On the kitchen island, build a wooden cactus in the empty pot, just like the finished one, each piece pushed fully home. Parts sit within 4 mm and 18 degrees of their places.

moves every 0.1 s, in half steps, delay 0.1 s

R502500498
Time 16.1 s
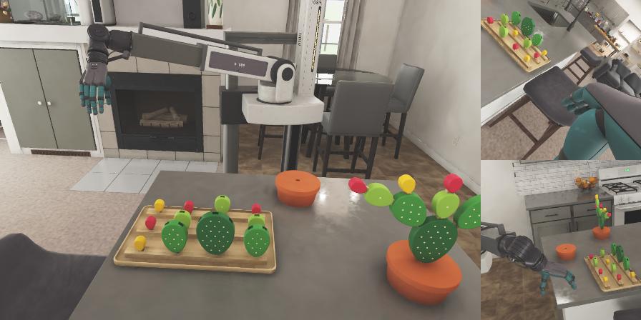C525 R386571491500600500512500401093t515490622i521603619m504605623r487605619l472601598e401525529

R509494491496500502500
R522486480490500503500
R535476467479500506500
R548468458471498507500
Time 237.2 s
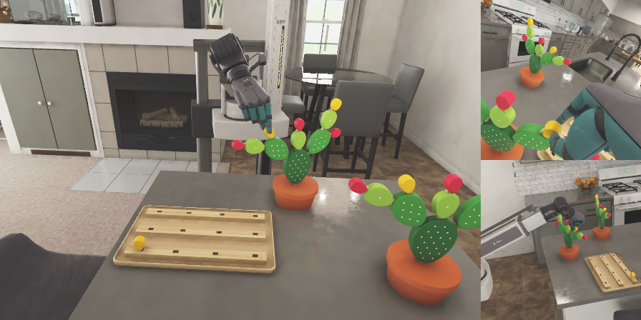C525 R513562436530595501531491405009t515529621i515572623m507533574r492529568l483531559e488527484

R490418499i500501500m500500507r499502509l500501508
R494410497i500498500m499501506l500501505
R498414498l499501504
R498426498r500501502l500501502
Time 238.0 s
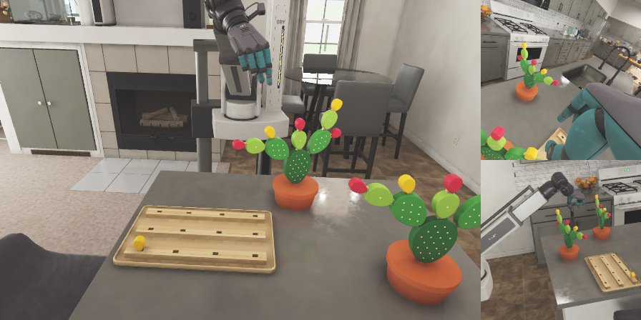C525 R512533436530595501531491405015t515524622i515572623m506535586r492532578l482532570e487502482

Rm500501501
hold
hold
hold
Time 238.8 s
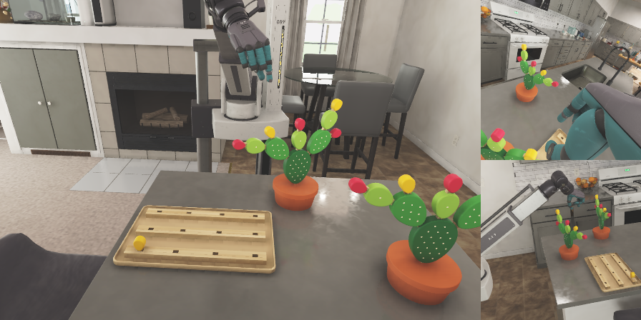C525 R512533436530595501531491405015t515524622i515572623m506536587r492532578l482532570e486502482

done
